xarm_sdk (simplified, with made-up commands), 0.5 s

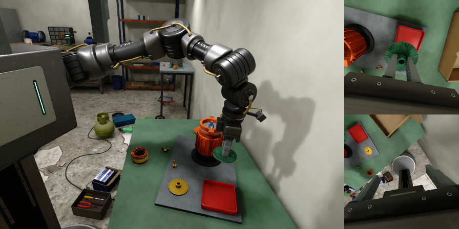R 452 -65 1354, 0 0 -100, 0 -100 0, 110. L 631 317 993, -1 0 -100, 19 -98 0, 22. Base. Camera 647 -216 1372, -33 83 -45, 92 39 4
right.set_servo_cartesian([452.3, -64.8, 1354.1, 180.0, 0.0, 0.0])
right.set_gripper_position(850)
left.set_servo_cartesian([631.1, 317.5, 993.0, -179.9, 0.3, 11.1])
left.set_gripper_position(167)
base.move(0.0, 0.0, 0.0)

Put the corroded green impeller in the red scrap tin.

right.set_servo_cartesian([452.3, -64.1, 1354.1, 180.0, 0.0, 0.0])
left.set_servo_cartesian([644.9, 287.6, 873.8, -179.9, 0.1, 11.1])
left.set_gripper_position(0)
